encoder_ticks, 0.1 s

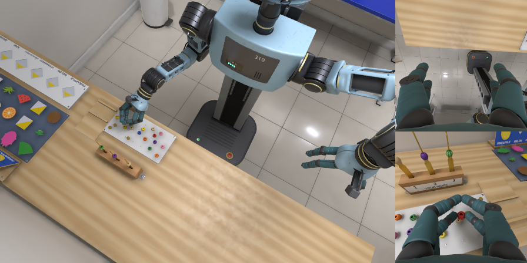R joints -25 2 15 136 3 -58 97, 439 -352 85, 78 -22 -59, -27 -96 0, 0, tips 19 -6 130, 19 7 130, -19 14 131, -19 -15 131. L joints 164 52 -137 89 128 -110 115, 404 342 455, 0 0 -100, 0 -100 0, 112, tips 19 66 131, 19 -66 131, -19 -66 131, -19 66 131. Torso joints 707. Base. Camera 716 68 1078, -36 -12 -93, -47 88 6
1761,2068,2217,3595,2079,1390,3146,0,19,-6,130,19,7,130,-19,14,131,-19,-15,131,3915,2642,493,3056,3506,800,3361,112,19,66,131,19,-66,131,-19,-66,131,-19,66,131,707,0,0,2048

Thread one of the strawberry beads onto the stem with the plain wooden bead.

1902,2119,2158,3597,2104,1210,3130,0,19,-4,130,19,4,129,-19,10,129,-19,-10,129,3915,2644,493,3058,3506,801,3361,112,19,66,131,19,-66,131,-19,-66,131,-19,66,131,708,0,0,2048
